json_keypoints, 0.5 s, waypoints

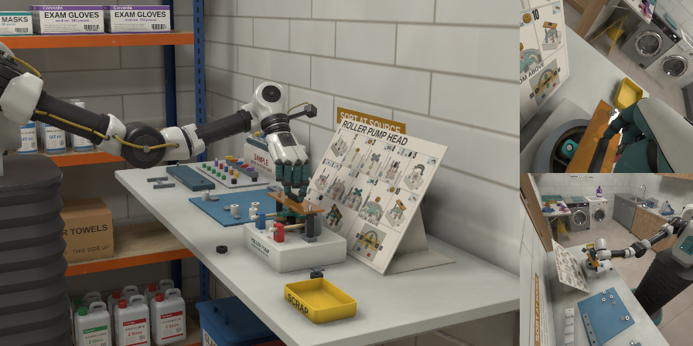R 609 -361 144, 0 0 -100, -2 -100 0, 28, tips 15 17 124, 15 77 125, 6 43 72, -10 40 64, -21 39 57. Base. Camera -99 -1666 554, 42 88 -24, 90 -43 0
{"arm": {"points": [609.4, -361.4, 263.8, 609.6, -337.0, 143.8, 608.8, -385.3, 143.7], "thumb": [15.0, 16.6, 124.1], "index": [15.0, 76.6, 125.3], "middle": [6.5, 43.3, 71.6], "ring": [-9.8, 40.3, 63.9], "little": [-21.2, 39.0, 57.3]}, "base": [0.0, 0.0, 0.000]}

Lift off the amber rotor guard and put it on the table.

{"arm": {"points": [609.0, -361.0, 282.5, 609.1, -344.1, 162.5, 608.6, -377.4, 162.5], "thumb": [15.9, 33.7, 121.2], "index": [16.7, 59.7, 122.3], "middle": [6.5, 43.3, 66.8], "ring": [-9.8, 40.2, 58.6], "little": [-20.4, 39.5, 53.8]}, "base": [0.0, 0.1, 0.000]}
